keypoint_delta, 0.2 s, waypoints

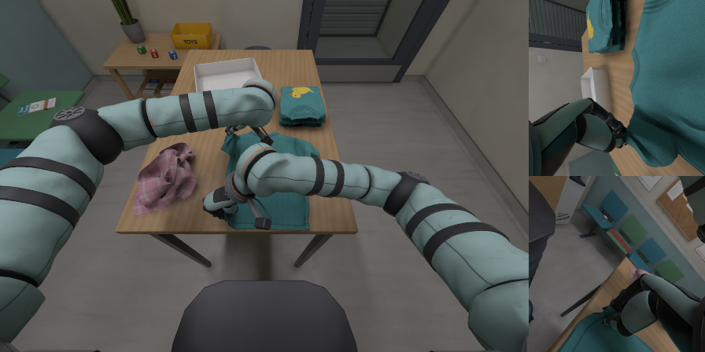R -99 452 176, 0 100 1, -100 0 0, 0, tips 13 26 104, 18 37 104, 3 36 104. L -98 415 420, -64 77 0, -22 -18 -96, 0, tips 13 -33 105, 18 -44 106, 4 -31 101. Base. Head 0 48. Camera 1318, 0 84 54, 100 0 0

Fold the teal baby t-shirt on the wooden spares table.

R506501500500501500500501500t505533484i497480487m501491494 L524507498486487503487489503t505464479i496527485m501504497 B501501500
